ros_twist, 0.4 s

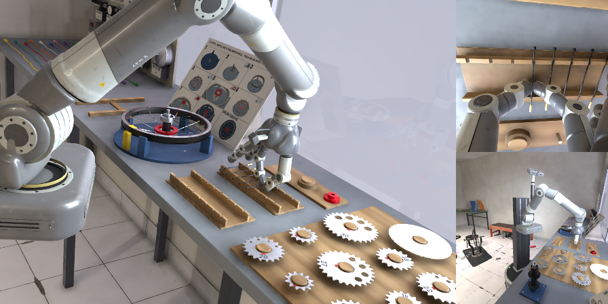R 589 207 34, -5 10 -99, -45 88 12, 0, tips 0 -12 176, 30 115 165, 0 10 178, -30 114 166. Base. Camera 232 -864 552, 21 90 -38, 98 -16 15

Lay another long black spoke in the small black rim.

twist: {linear: {x: -0.040, y: 0.036, z: 0.146}, angular: {x: 0.00, y: 0.10, z: -0.74}}
gripper: {position: 0.000}
thumb: {thumb_x: 0.000, thumb_y: 0.000, thumb_z: 0.000}
index: {index_x: 0.000, index_y: -0.008, index_z: 0.003}
middle: {middle_x: 0.000, middle_y: 0.000, middle_z: 0.000}
ring: {ring_x: 0.000, ring_y: -0.012, ring_z: 0.007}
cmd_vel: {linear: {x: 0.000, y: 0.000}, angular: {z: 0.000}}
